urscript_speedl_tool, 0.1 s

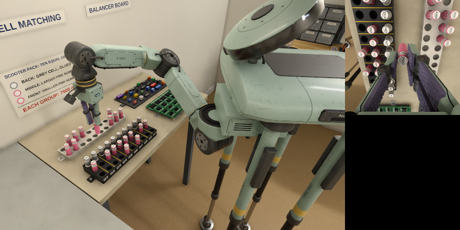R -267 504 630, 0 100 0, -84 0 55, 16. Base. Camera 668, 2 60 80, 100 -4 0

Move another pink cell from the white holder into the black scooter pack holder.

speedl(in_tool([0.133, -0.158, 0.007, 0.00, 0.00, 0.00]), a=5)
rq_move(231)
set_base([0.000, 0.000, 0.00])
